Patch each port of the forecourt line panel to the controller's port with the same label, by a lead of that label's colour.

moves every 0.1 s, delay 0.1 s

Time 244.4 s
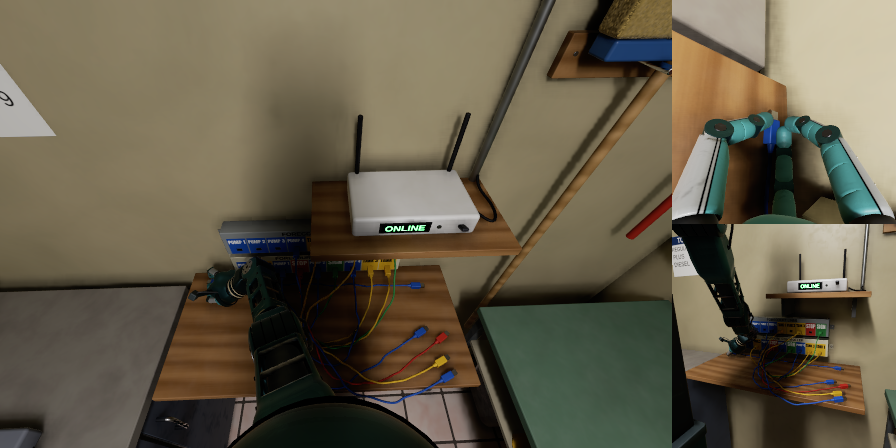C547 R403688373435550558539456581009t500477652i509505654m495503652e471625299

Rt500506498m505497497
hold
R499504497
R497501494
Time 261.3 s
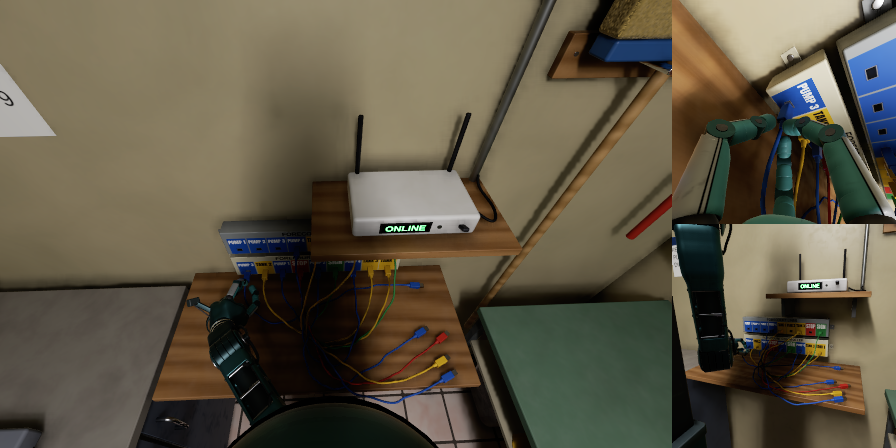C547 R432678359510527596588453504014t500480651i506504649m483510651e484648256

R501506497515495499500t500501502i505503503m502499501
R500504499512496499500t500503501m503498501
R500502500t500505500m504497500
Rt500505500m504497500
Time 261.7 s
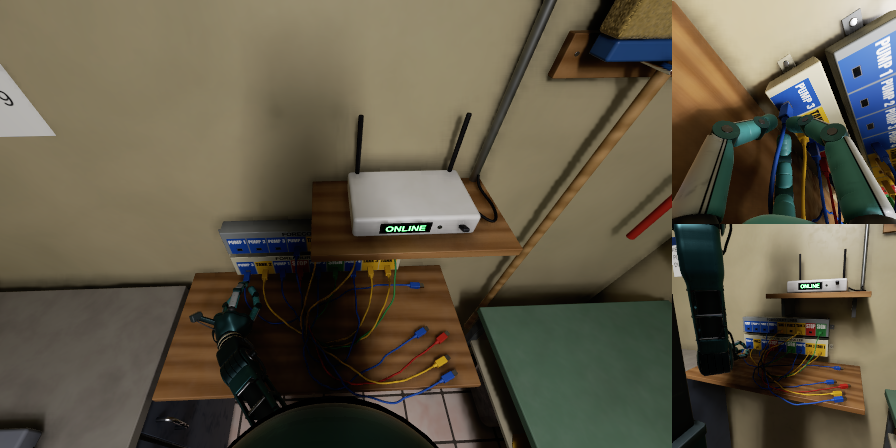C547 R432680358504509599587451501014t500483653i510506652m486508653e487649253

Rt500505500m505497500
Rt500505500m505497500
Rt500505500m505497500
Rt500505500m505497500
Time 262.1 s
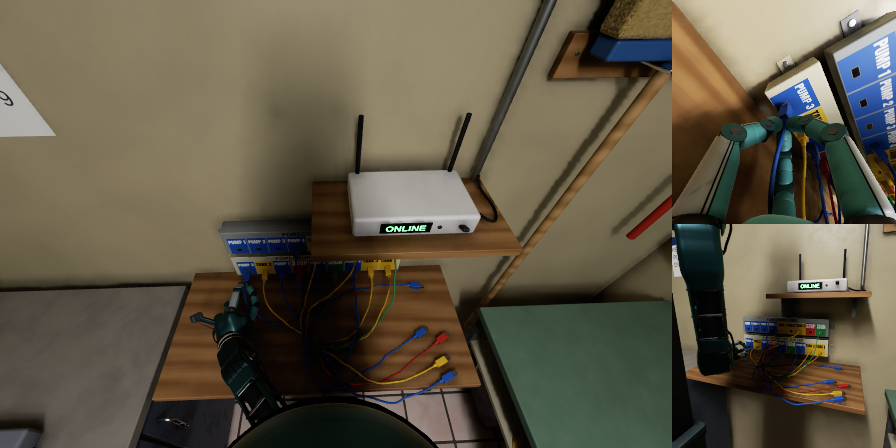C547 R432679358504509599587451501005t500489653i511506652m491505653e487649253

Rt500506499m506497499
Rt500507499m505497499
Rt500507496i494497497m509495495
Rt500515492i485491492m519489488
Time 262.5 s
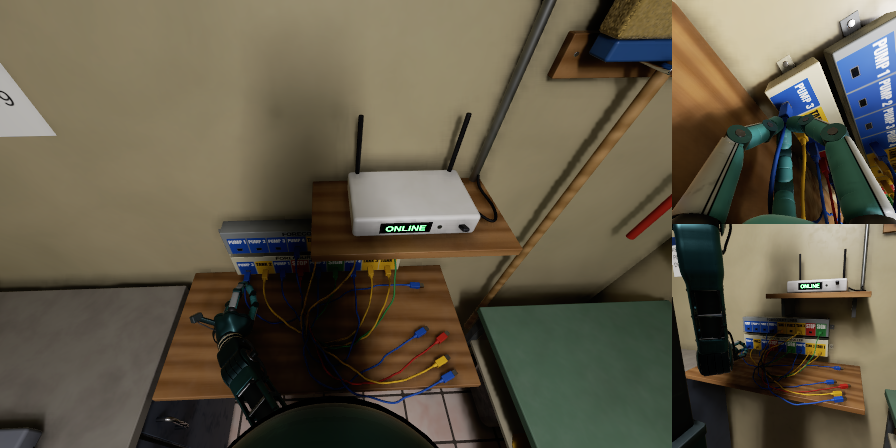C547 R432679358504509599587451501004t500491655i511506652m492505655e487649253

Rt500522487i477487485m527484480
Rt500523486i478487484m528484478
hold
hold
R500499502
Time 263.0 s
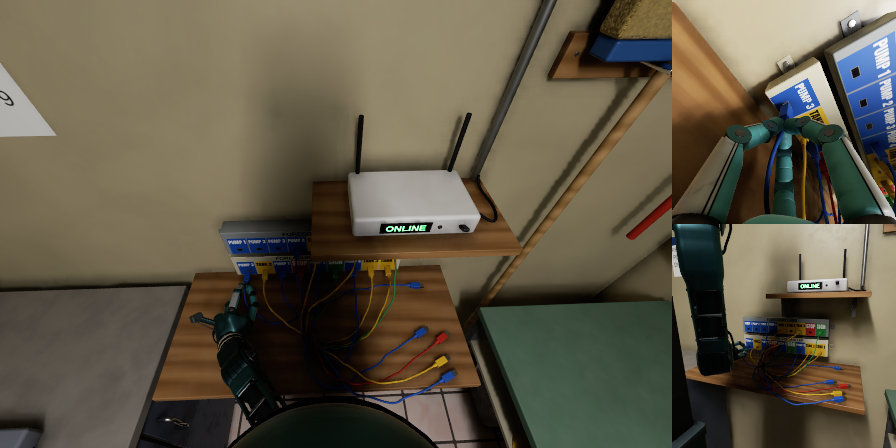C547 R432679358504509599587451501000t500491654i507504651m493504654e487649253

R500498503
R500498506
R500499510
R500499513t500520489i482490488m525486483
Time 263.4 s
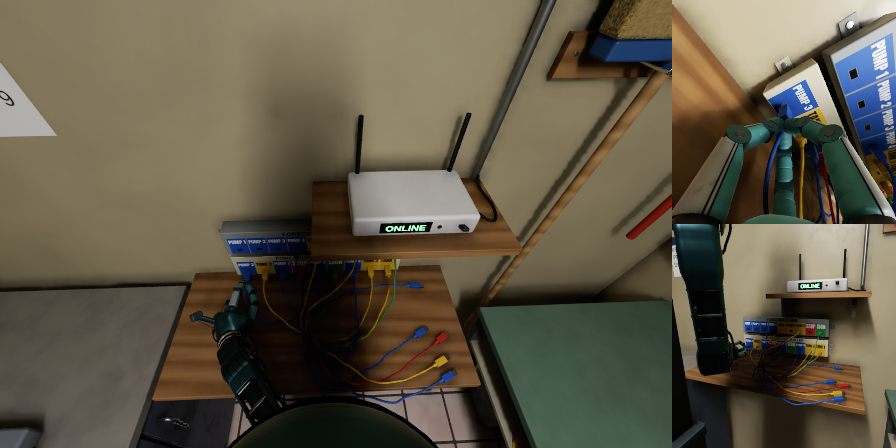C547 R432679359504509599587451501000t500491654i507504651m493504654e487649253

R500500515t500515492i487493492m520489487
R500501518t500511495i492496496m514492492
R499501520t500509496i495497498m511494494
hold
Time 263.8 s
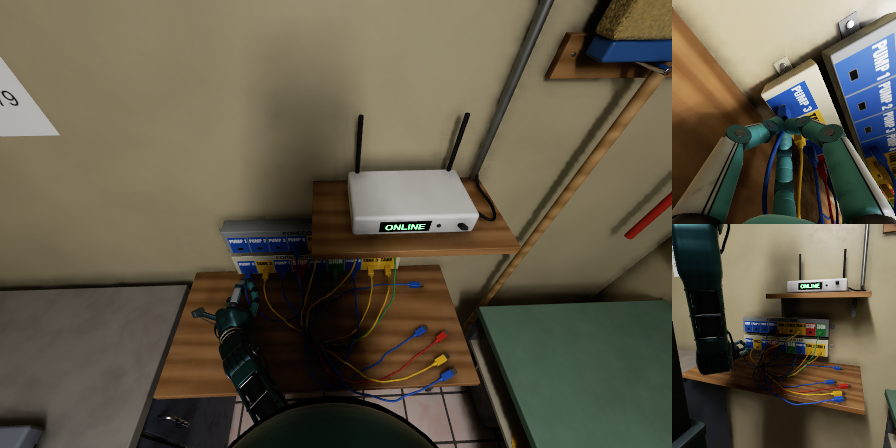C547 R432678362504510599587450501001t500491654i507504651m492504654e486649256

R499499515
hold
R501499515501501500500
R500499515
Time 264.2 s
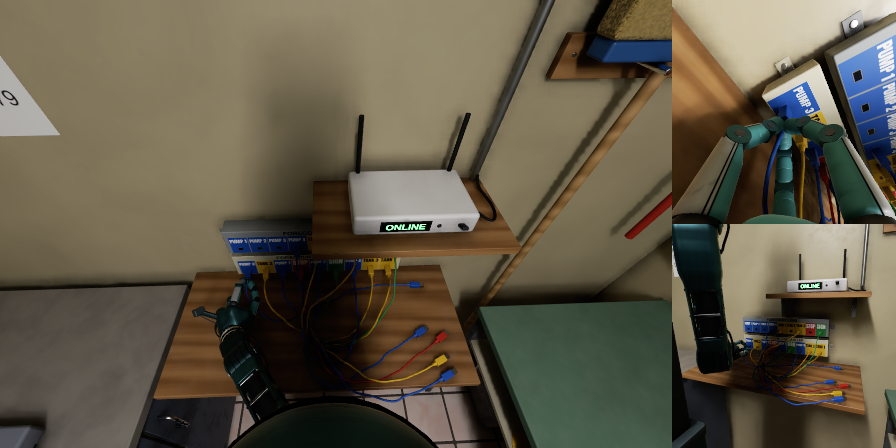C547 R432679362504510599587450501001t500491654i507504650m492504654e486649257

hold
hold
R500499508
R501499502t500509496
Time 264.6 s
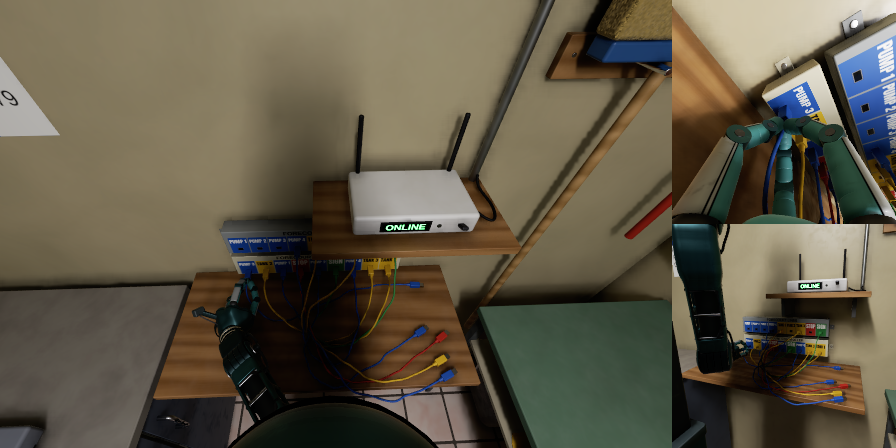C547 R432679362504510599586450501001t500491654i507504650m492504654e486649257

R501499500t500504497i499500499m506497496
R501499498t500495498i506504501m496502498
R501499497t500489499i511506502m490506499
R500500495t500488500i511507503m489507500
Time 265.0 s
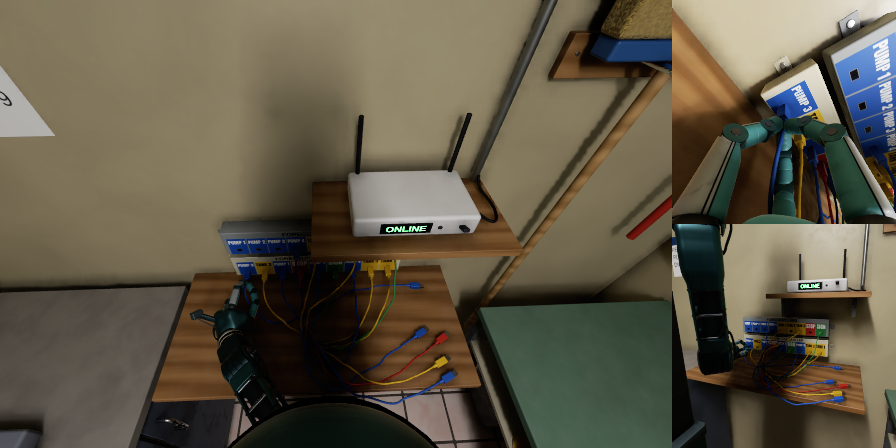C547 R432678359505509599587450500006t500488653i510506651m491505652e487649253

R500502491t500492500i507504501
R500502488t500499499i501501500m498501500
R500499489t500497500i503502500m497502500
R500494490499501500500
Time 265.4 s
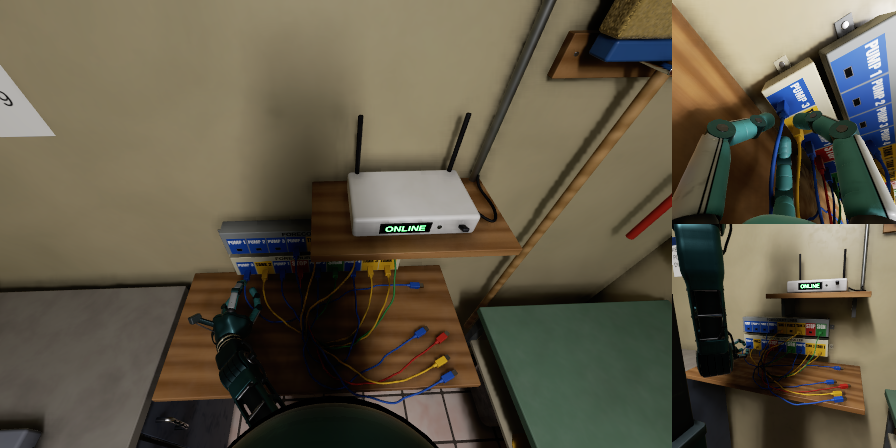C547 R432678356505509599587450500026t500479652i518510652m482510653e488649251

R502482484497504500500
R506470475495508500500
R511463471493512501500
R516462473491515501500
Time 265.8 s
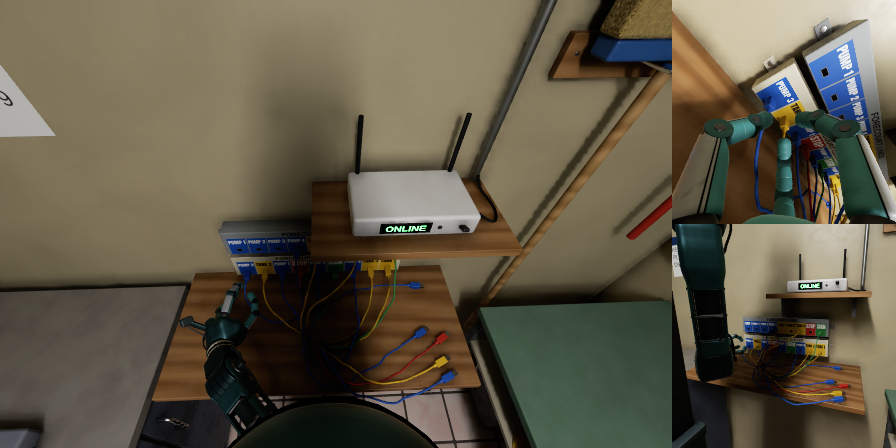C547 R434669348512514598587450497032t500476653i521512653m479512653e491650247

R522465479490516501500
R527470484489516502500
R532474488489516503500
R536478491489515503500
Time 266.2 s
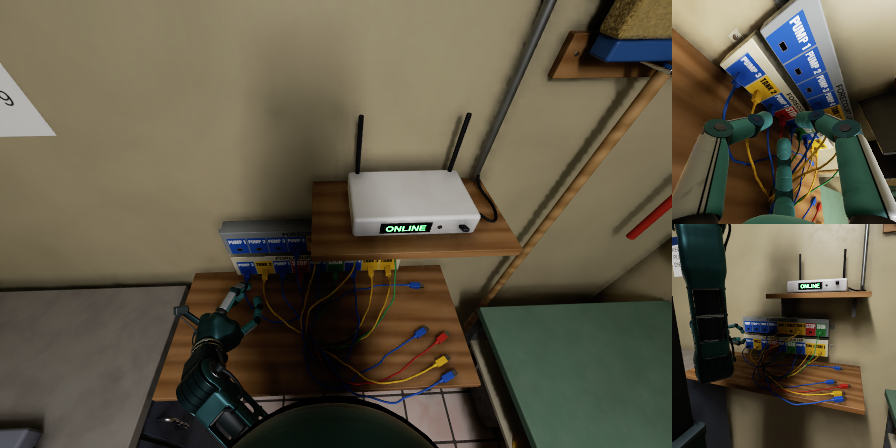C547 R444655339532529590586451485032t500476653i521512653m479512653e492650246

R542482495488515503500
R547486497488515504500
R551490498489515505500
R553494499490513505500
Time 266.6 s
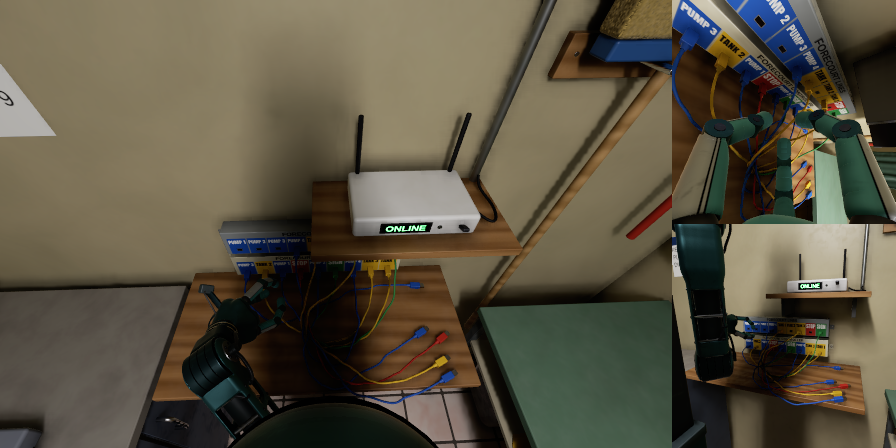C547 R462649336546545576585453476032t500476653i521512653m479512653e490650248

R554498499491512505500
R555502497492511505500
R555506495493510504500
R554509494494509504500
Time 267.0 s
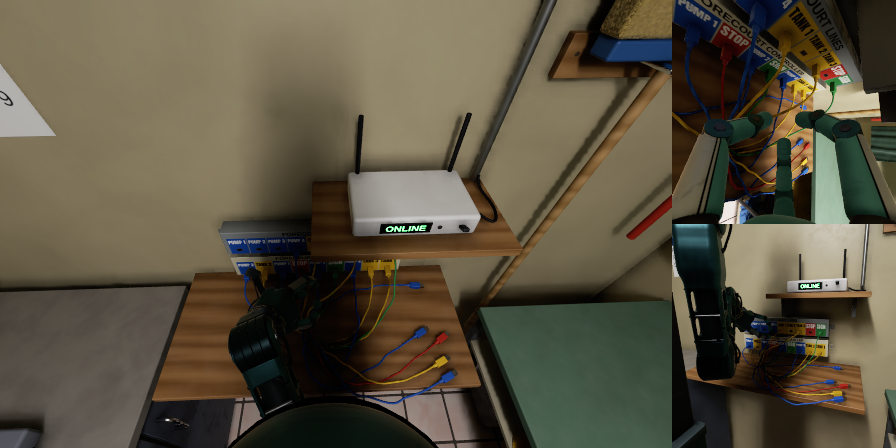C547 R485648334554558562584456468032t500476653i521512653m479512653e492650248

R554511492494508504500
R553513490495507503500
R551515488496506503500
R550517485496506503500
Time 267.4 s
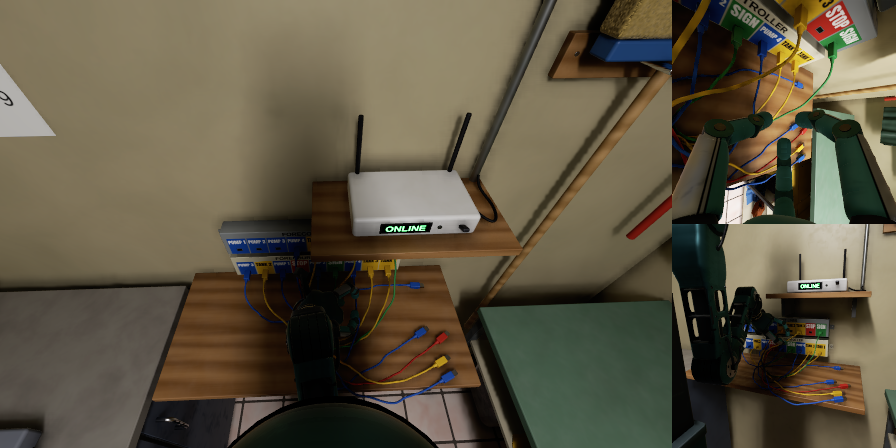C547 R506653330556565551583458463032t500476653i521512653m479512653e495650243

R549519482497505502500
R547521479497504501500
R544522476498503501500
R543523474499503501500
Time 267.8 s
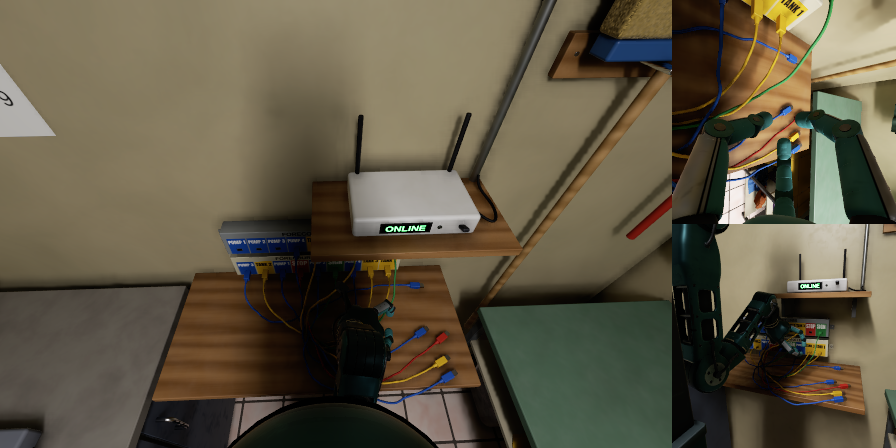C547 R526660322557569545582459460032t500476653i521512653m479512653e494650236

R541524471499503500500
R540524469
R537525466499502499500
R535527464500502498500
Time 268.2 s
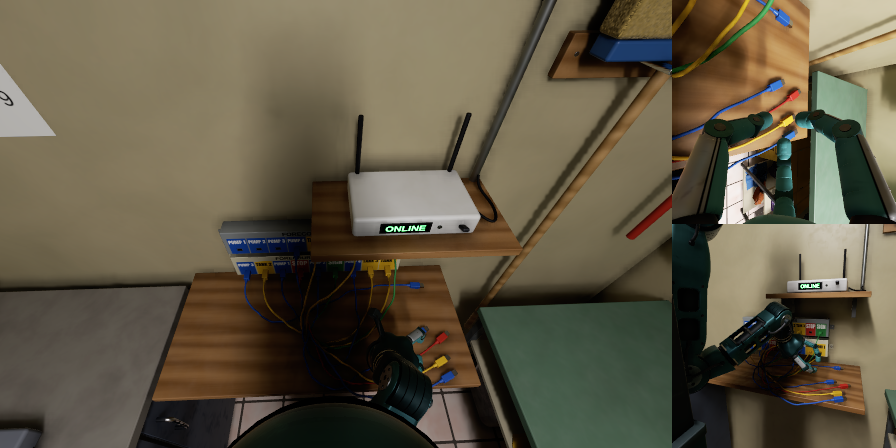C547 R543670310557570543581460458032t500476653i521512653m479512653e486649231

R531528465
R527526468500500498500
R519520478500500498500
R511513488
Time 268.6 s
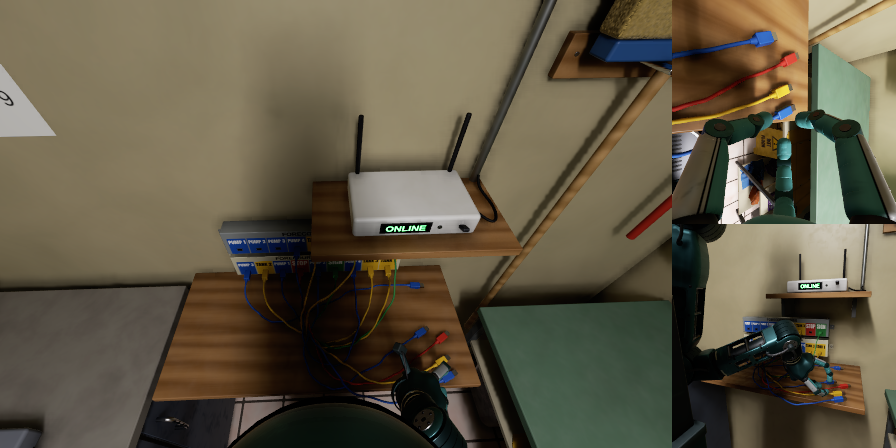C547 R555680296559569543580458457032t500476653i521512653m479512653e478648233

hold
hold
R500501500
hold
hold
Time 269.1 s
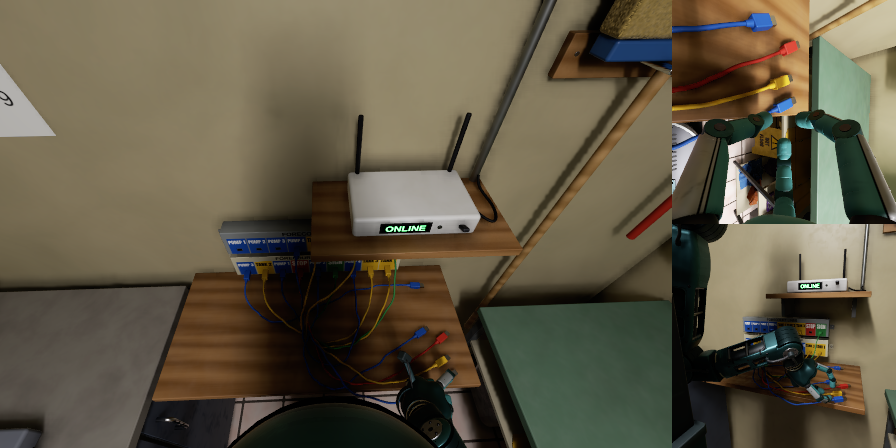C547 R556682294560568542580458457032t500476653i521512653m479512653e477648234

R502502501
R504503504501500500500
R510506510503501501500
R515509515504501502500
R516512516504501503500
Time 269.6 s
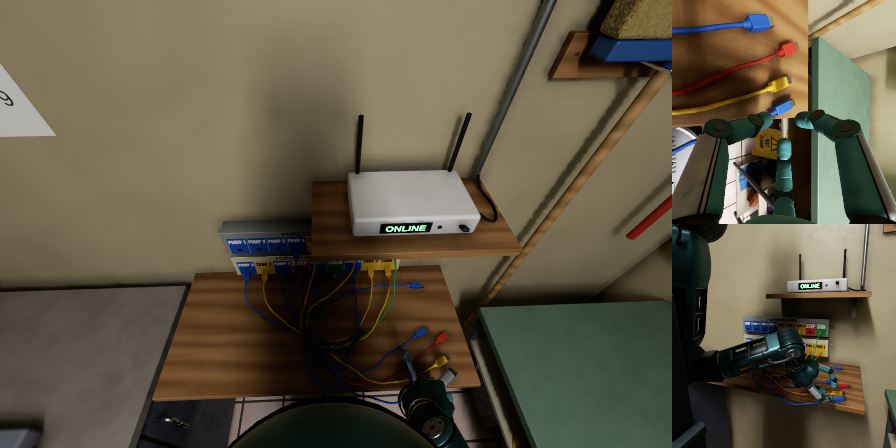C547 R558683296560568543579459456032t500476653i521512653m479512653e479648235

R515512514503501502500
R509512509502501501500
R504511504
R501509501
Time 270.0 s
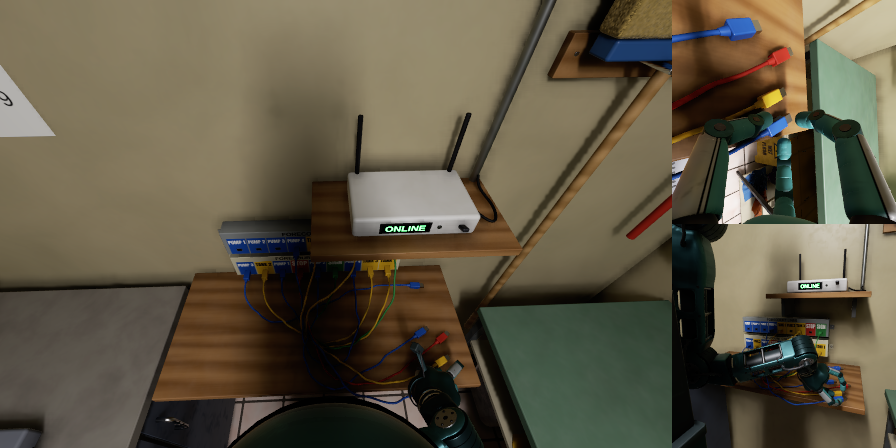C547 R564688301558567545580463453032t500476653i521512653m479512653e485649238

R501505500t500504500i497498500m503499500
R500504500t500506500i495497500m504497500
R500504500t500505500
R500504500t500505500i495497500m505497500
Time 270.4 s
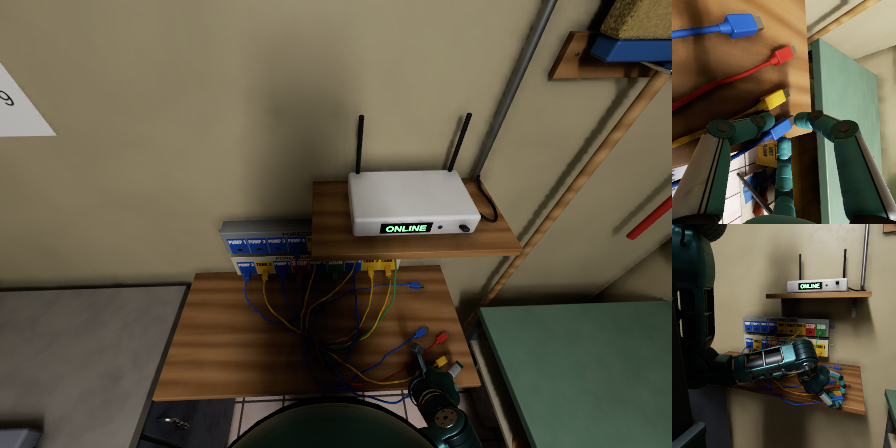C547 R564690302558567546580463452026t500480653i519511653m481511653e486649238

R500504500t500505500i495497500m505497500
Rt500499500i495497500m500500499
Ri495497500
Rt500502499i498499499m504498499
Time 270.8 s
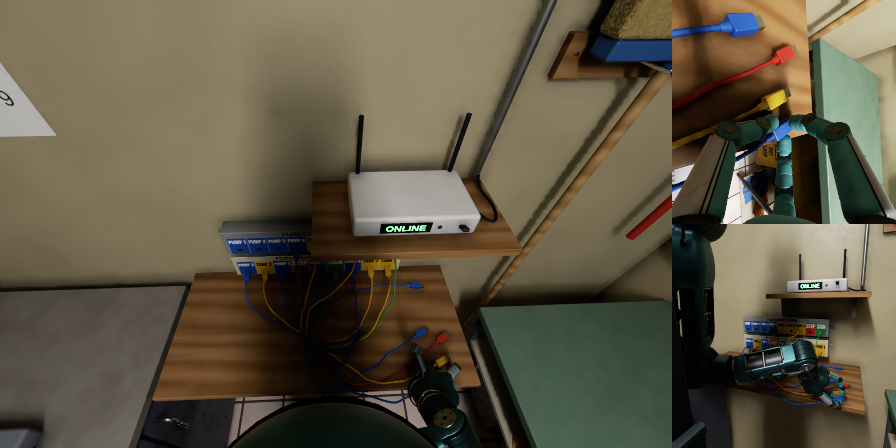C547 R564690302559567546580463452016t500484653i513507653m484509653e486649238

Rt500506498i494497496m509495497
Rt500510497i491495494m513493495
Rt500511496i491495494m514492493
R500501500i494497497
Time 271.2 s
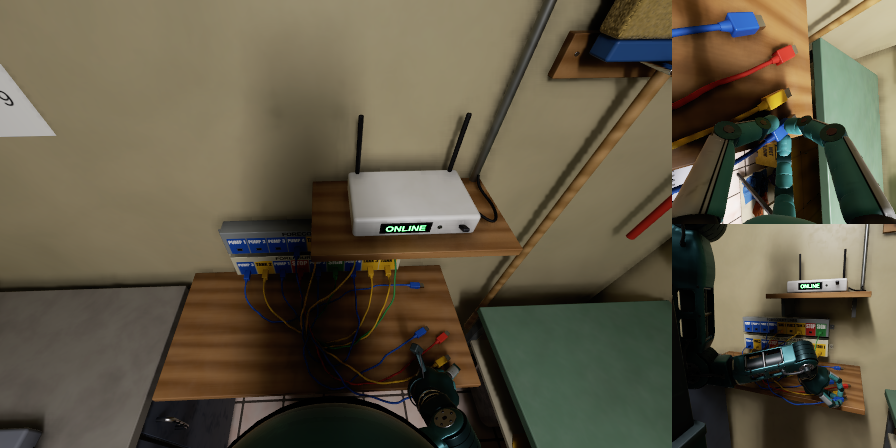C547 R564690302558567546580463452010t500485652i507504650m485509653e486649238

R500498500i497498499
R501493500i498499499
R501488500t500507497i502501501m510493495
R500486500m510493495
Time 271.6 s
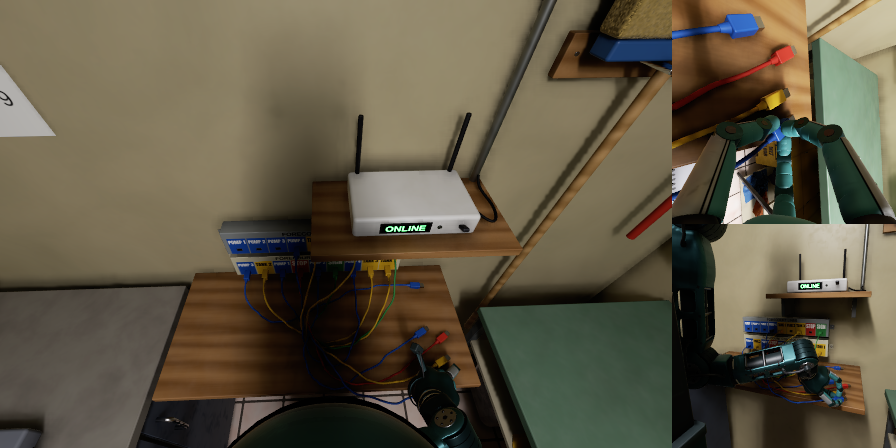C547 R564689302558567545580463452008t500485652i504503649m485509653e485649238

R500486500m510493494
R500489500m510493494
R500492500m510493494
R500496501m510493495
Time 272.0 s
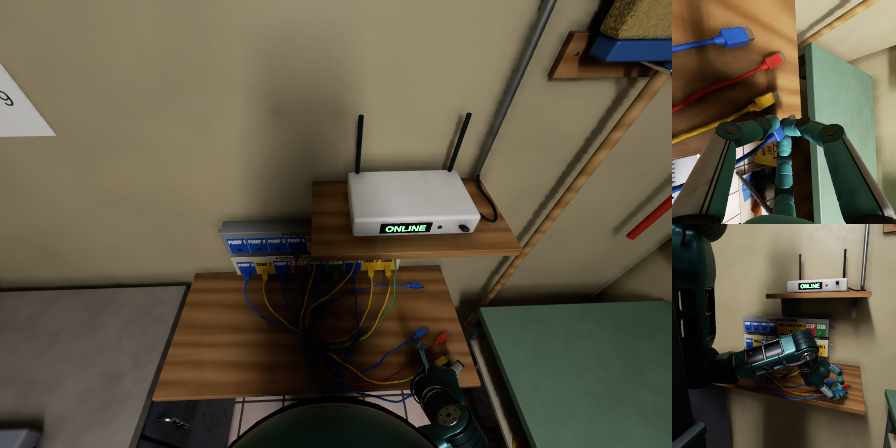C547 R564683302558567545580463452010t500485653i506504649m485509653e486649239

Rm510493495
R500501500m509493495
Rm510492495
Rt500509495i498499499m512491493
R498499502t500513493i493496496m517488490
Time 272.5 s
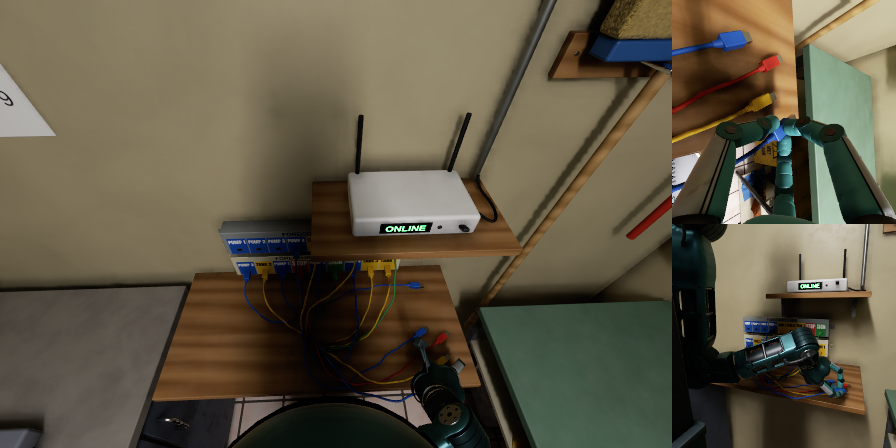C547 R564682302558567545580463452010t500485653i506504649m485509653e486649239

R495495504500501500500t500514493i492495495m518487489
R485486511501502499500m518487489
R475478519501504499500i495497497m518487489
R466474524501504499500t499514493m518487489
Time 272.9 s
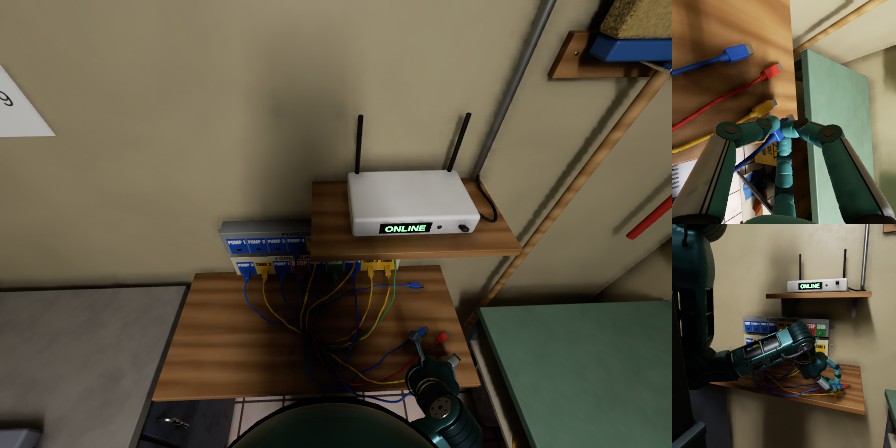C547 R560678305560567545579463451007t500485652i504502648m485508653e485649237

R462474526502504498500t499514493i496498498m518487488
R459476526502503498500t499514493m518486488
R458476525t499514493m518486488
R457477524502500499500t499514492m517486488
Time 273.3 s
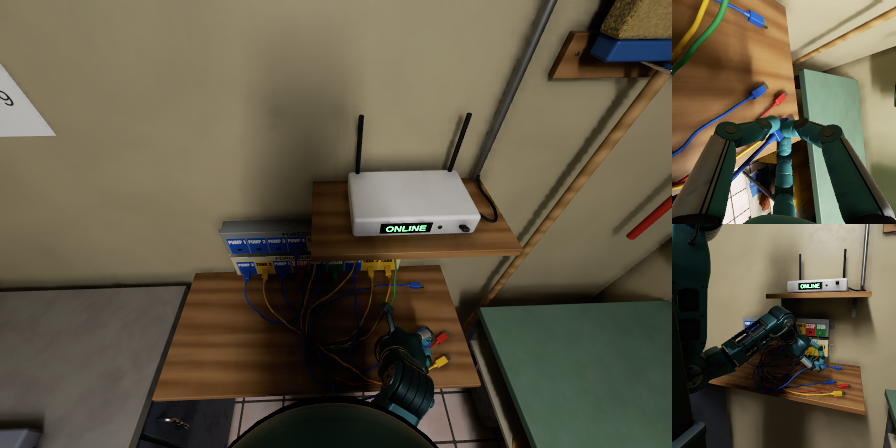C547 R545667315564564542575461446007t500485652i504502648m485508653e486649231

R456479524502499499500t499514492m517486488
R454481523502498499500t499514493m517485488
R452481523501497499500t499514493i497499499m517485488
R452482521501495499500t499514493m517485488
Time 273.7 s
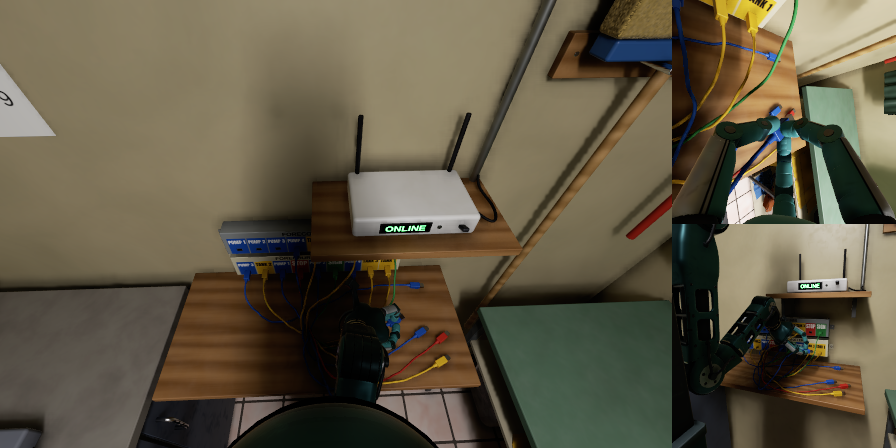C547 R527657325565562544575461446007t500486652i504502648m485508653e493649233

R452483520501494499500t499514493m517485488
R452485519501493499500t499515493m518485488
R451486518501491500500t499515492i498499499m518484487
R450488517501490500500t499515492m518484487
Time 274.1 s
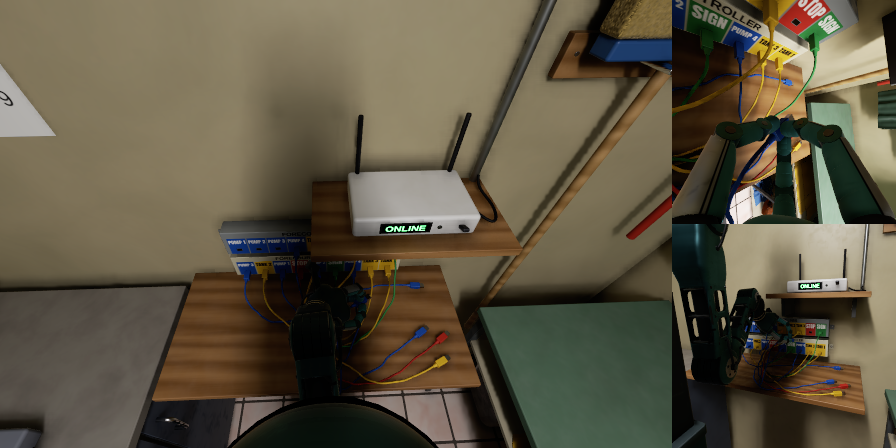C547 R507650334562560551578460452007t500486652i504502648m486508653e495650243

R449489516501488500500t499516491i497499498m519484486
R448491515501486500500t499515492i498499499m518484487
R449492514501485500500t499516492i497499499m519483486
R449495513501484500500t499515492i499500500m518484487
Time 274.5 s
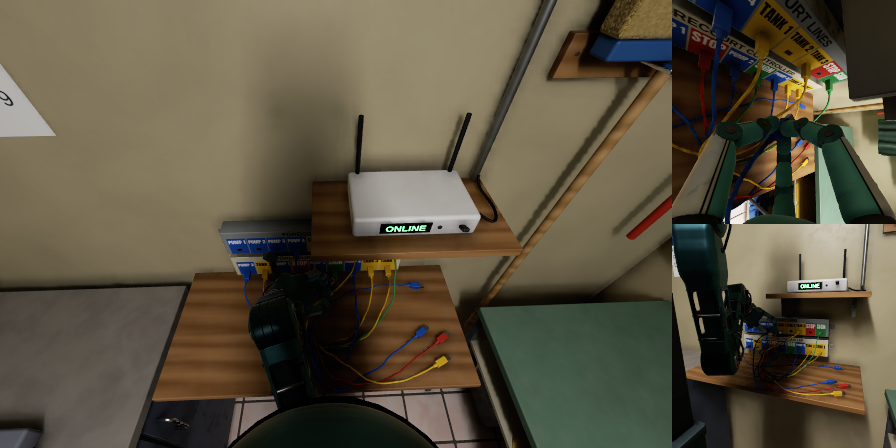C547 R486645341552559561585461465007t500486652i504502648m486508653e491649253

R450496512501482500500t499516491i498499499m519483485
R451499511501481500500t499515492i499500500m518483486
R454501510501480500500t499517491i497498499m520482485
R457503509501480500500t499516492i499500500m518483486
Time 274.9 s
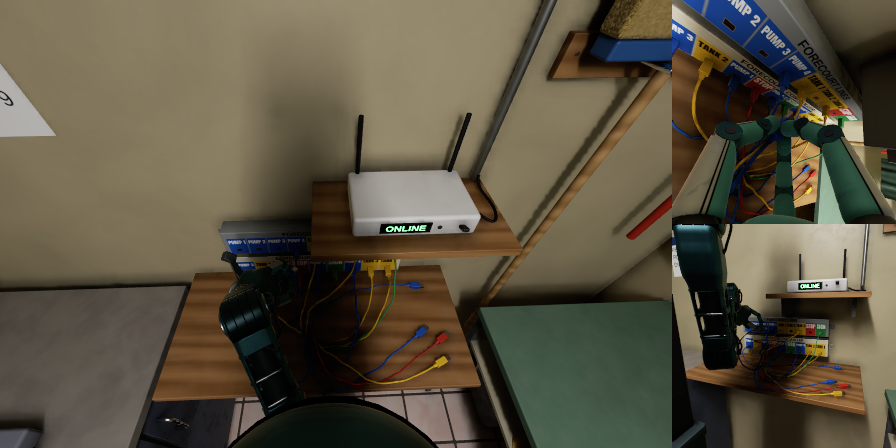C547 R465644346536558573591460487007t500486652i504502648m486508653e486648259

R460504508500480501500t499517490i497499498m520482484
R463506507500481501500t499516492i499500500m518483486
R465507508500481501500t499516491m519482485
R468509508500481500500t499515492i500500501m518483486
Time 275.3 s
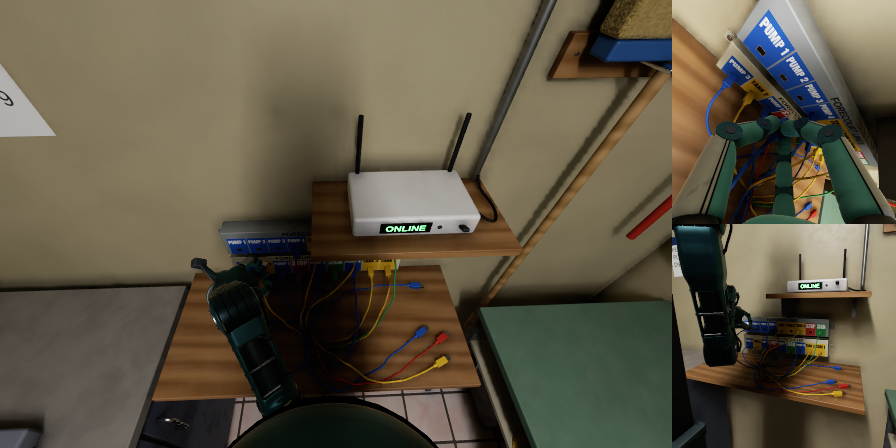C547 R448645350514558580591461512007t500486652i504502649m486508652e483647262

R470509510500481500500t499516491i499500500m519482485
R473511512500482501500t499516492m518483486
R477512514500484501500t499516492i499500500m518483486
R485509513500489500500t499516492m518482486
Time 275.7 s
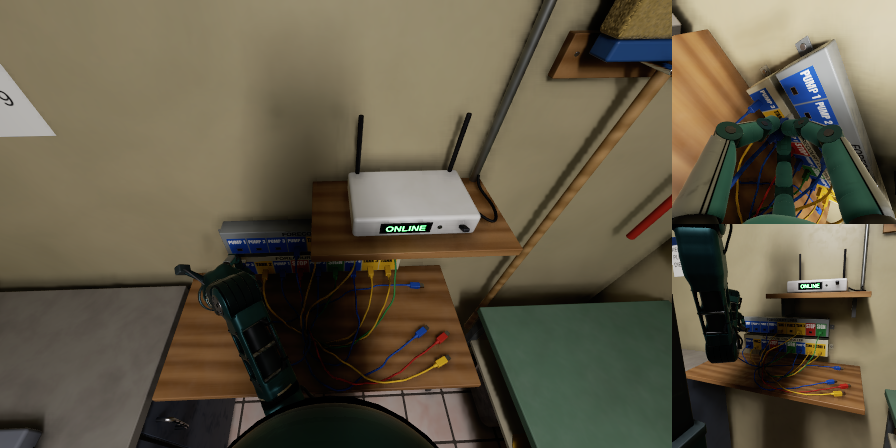C547 R435649354493558581585461535008t500486652i505503649m486508652e482646265

R492505509500494500500t499516492m518482486
R497503504500497500500t499516492m518482486
Rt499516491m518482485
Rt499516491m518482485
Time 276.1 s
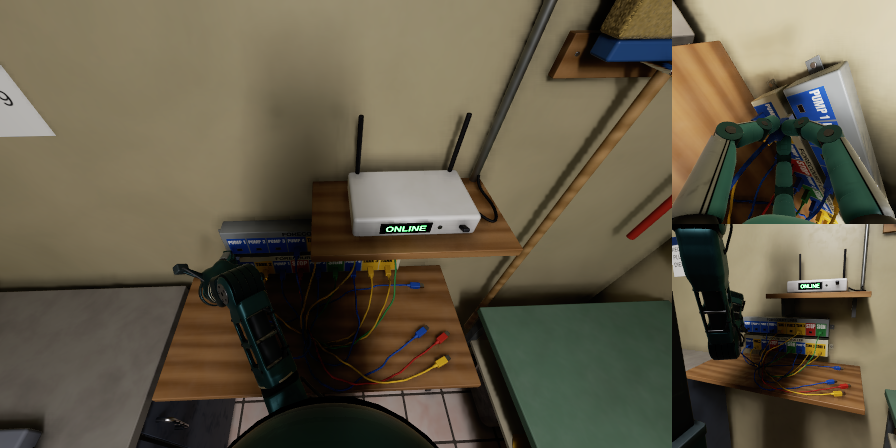C547 R432651358486558581582461542008t500486652i505503650m486508652e481645268

Rt499516491m518482485
R500501501t499516492m518482486
R500501503t499516492m518482486
R500500506t499516492m518482486
R500500511t499516491i499500499m518482486
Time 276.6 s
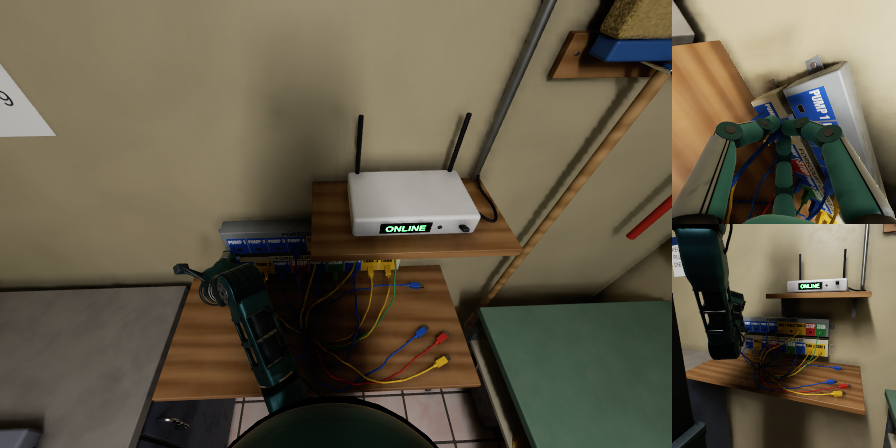C547 R432651358486558581582461542008t500486652i505503650m486508652e481645269

R500501514499500501500t499516491m518482486
R500501514t499516491m518482486
R500501511t499516492i499500500m518482486
R500500508t499516492i499500500m518482487
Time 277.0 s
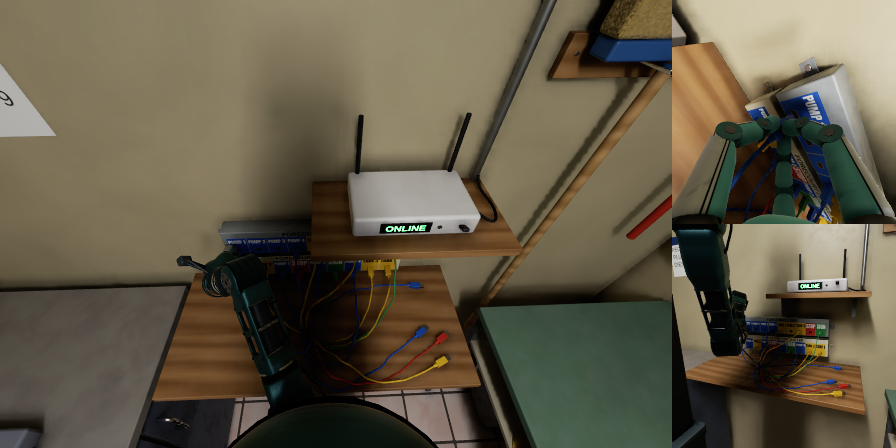C547 R432650363486558580582462543008t500486652i505503649m486508652e480643273

R499500505t499515492m518482487
R500500503t499517491i498499499m519482485
Rt498519489i495498497m521480483
Rt498520488i493497496m523479481
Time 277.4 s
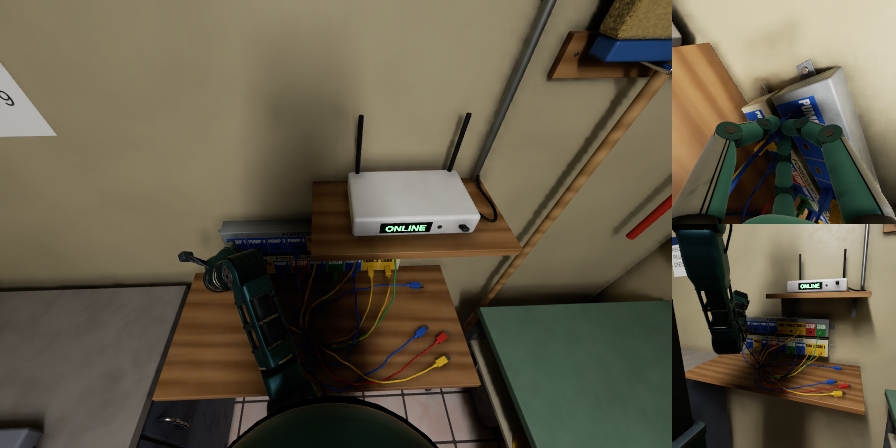C547 R432650365486558580582462543008t500486652i505503649m486508652e480642275

Rt498520488i493496495m523479481
Rt498519489i493496496m522479482
R500501504t498519489m522479482
R499501506t498519489m522479482
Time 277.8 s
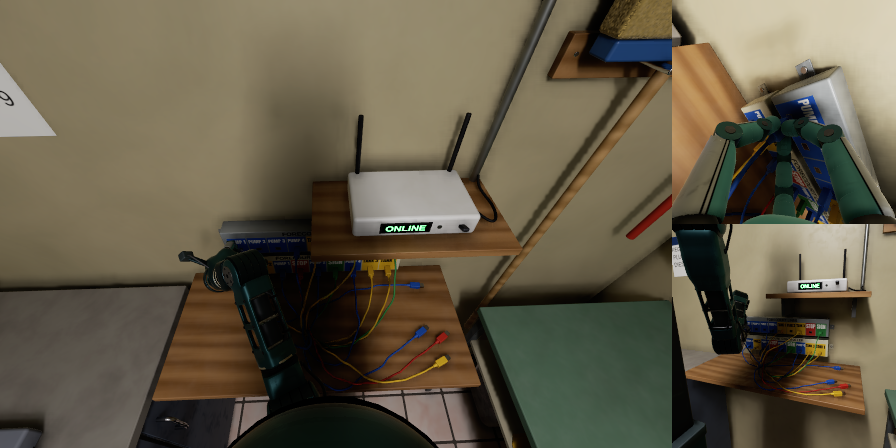C547 R432650365486558580582462543007t500486652i505503649m486508652e480642275

R499501508t498519489i494497496m522479482
R499501509t498519489m522479482
R500501509t498519489i494497497m522479482
R500501510t498519489i495497497m522479482
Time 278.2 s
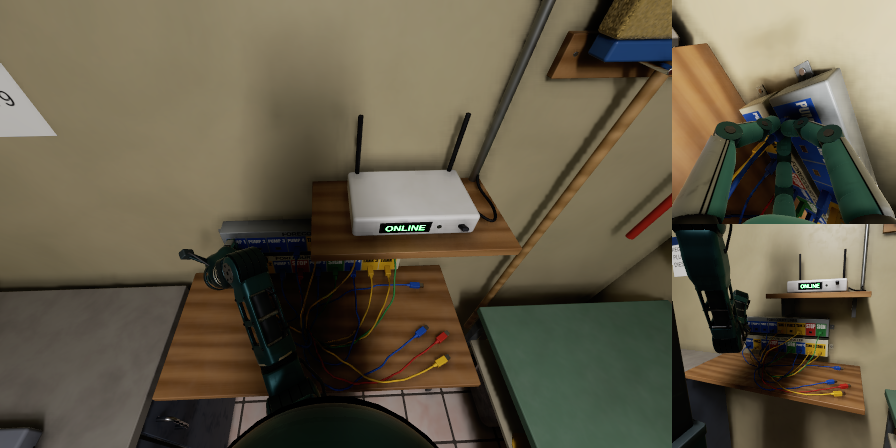C547 R431650367486559580582462543007t500486652i504502649m486508652e479642276

R499502510t498519489m522479482
Rt498519489i495498498m522479482
Rt498519489i496498498m522479482
Rt498519489i496498498m522479482
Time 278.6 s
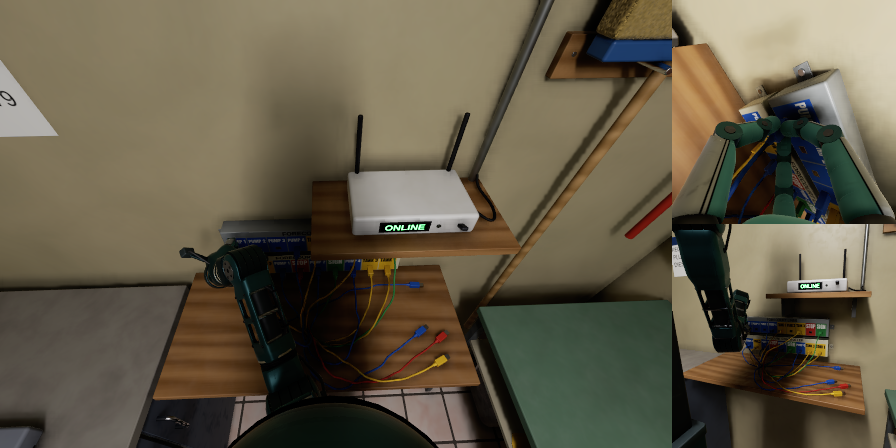C547 R431650368486559580582462543007t500486651i504502649m486508652e479641278

R500502508t499515492i497499498m517483487
R500502504t500505498i499500500m506494497
R500502500t500499500i501500500m500500501
R500502498t500499500i501501500m499500500
R500502497502501500500t500499499i502501500m499501499
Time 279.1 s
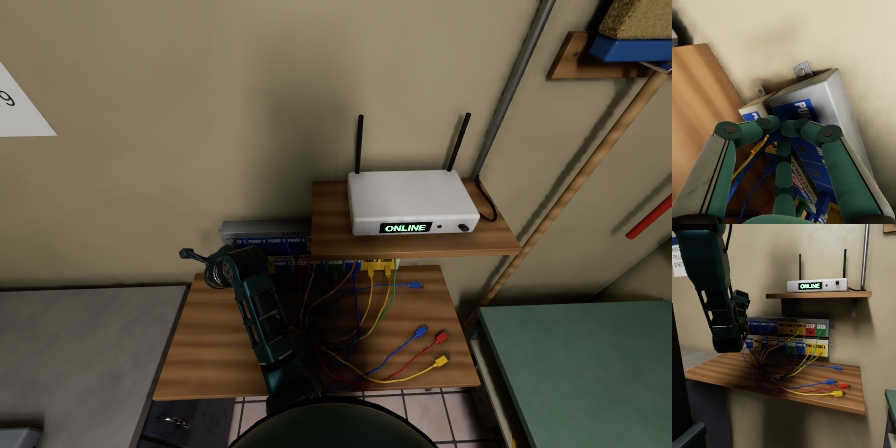C547 R432650367486559580582462543009t500485652i504502649m485509653e480642276

R500505492508501500500t500499499i503502500m498501499
R501509486514502501500t500496500i507504501m497502500
R503510482518502502500t500495501i510506503m496502500
R503509482519502502500t500497501i511506503m498501500
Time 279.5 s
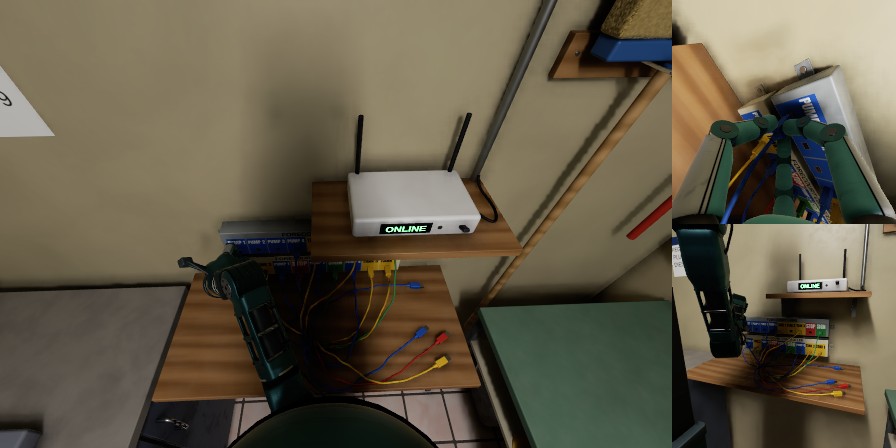C547 R432651363487550586583458537015t500482651i508505649m482510652e482645268

R503508486519502502500m501500500
R502507491519502502500t500502500i500500502m502499500
R501506496519502502500t500505500m504498500
R500505499518502502500t500505500m504498500
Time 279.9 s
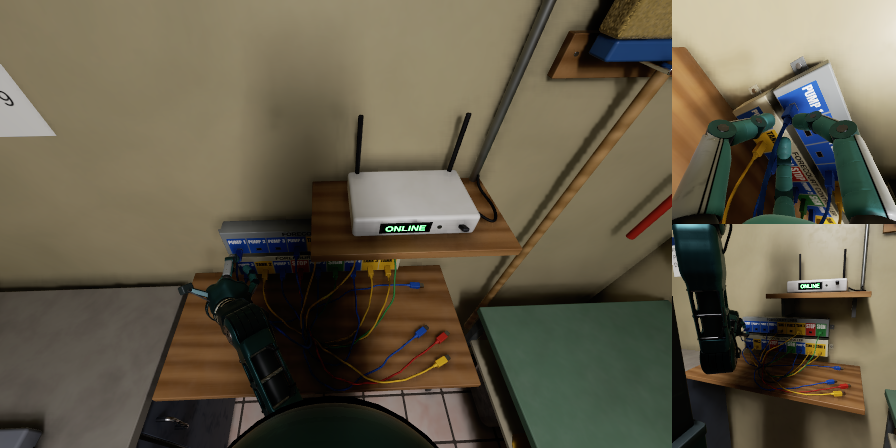C547 R433653358489526596585452523025t500479652i517510652m481511652e488649253

R499503500512502501500t500505500i495497500m504498500
Rt500505500i495497500m504498500
R500500500t500505500i495497499m504498500
Rt500505500i495497499m504498500
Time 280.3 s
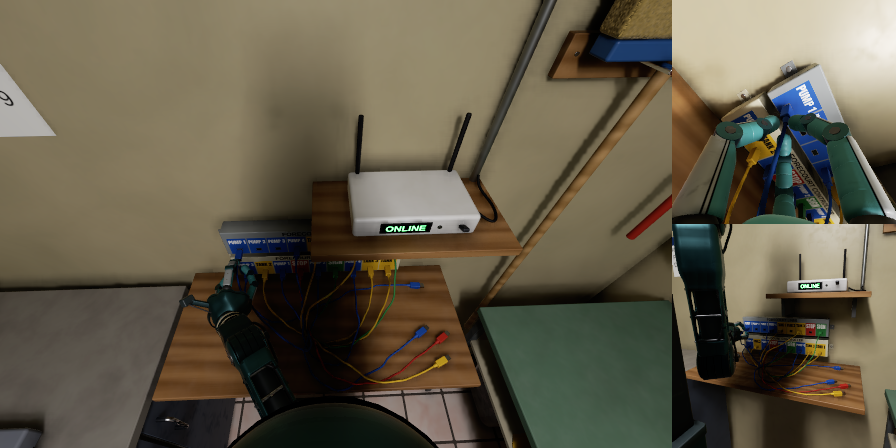C547 R433654358491509599586450512013t500486652i512507653m486508652e491650249

Rt500505500i495497500m504498500
Rt500505500m504498500
Rt500505500i495497500m504497500
Rt500507499i498499499m504497500
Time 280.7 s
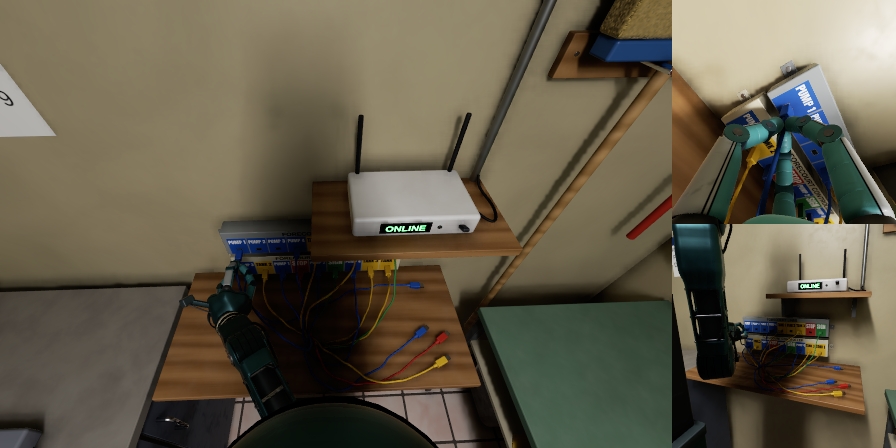C547 R433654358491509599586450512004t500490653i509505654m490506653e491650249

Rt500502499m505497500
Rt500502498m505497500
Rm504498499
Rt500512495i488493493m510494494
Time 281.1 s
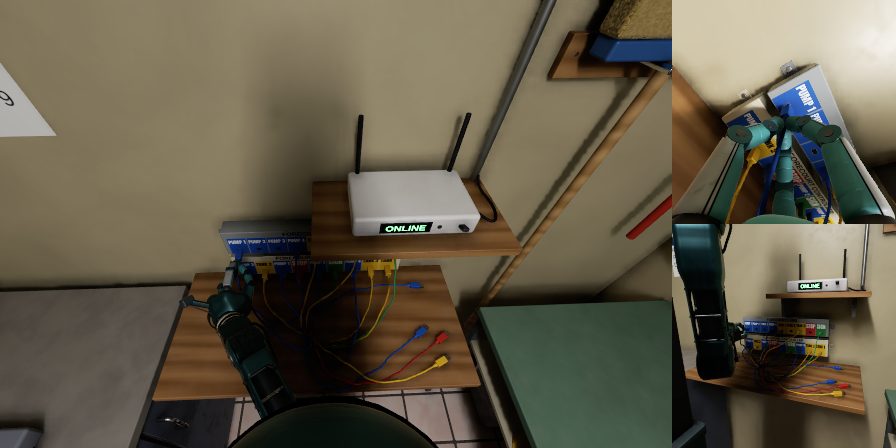C547 R433654358491509599586450512002t500491654i510506654m493504653e491650249

Rt500519490i479488486m518490487
Rt500524486i472484479m524486480
hold
hold
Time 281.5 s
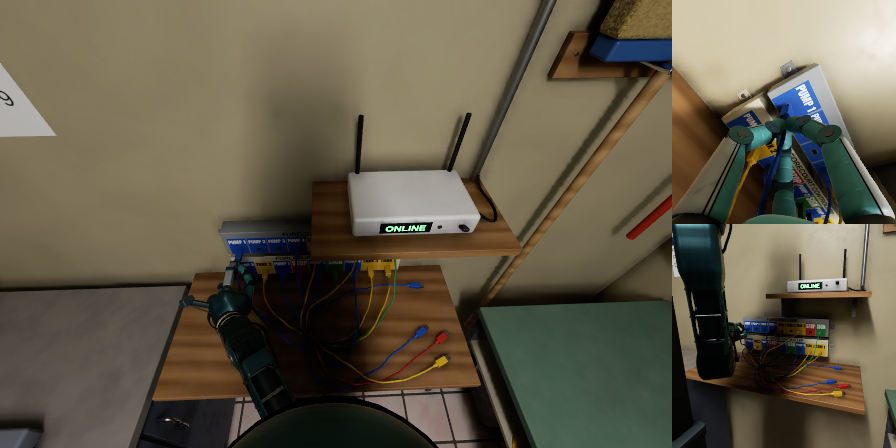C547 R433654358491509599586450512000t500495653i509505653m494504653e491650249

Rt500520487i473485480m524486481
Rt500512492i481489487m516491488
R500502500t500496497i497498495m501500496
Rt500486500i508505499m489506500
Rt500484501i510506500m487508501
R500501500t500487501i510506501
Rt500495501i505503501m495503501
